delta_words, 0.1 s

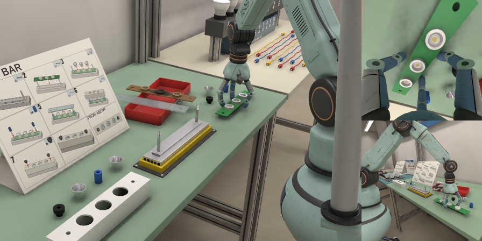R 221 627 1427, 1 100 0, -86 1 50, 72, tips 0 -44 147, 38 22 147, -38 22 147. Base. Camera 647, 2 45 89, 100 -5 0

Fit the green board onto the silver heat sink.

R right 0 close 12t500509500i492496500m508496500 B500500500
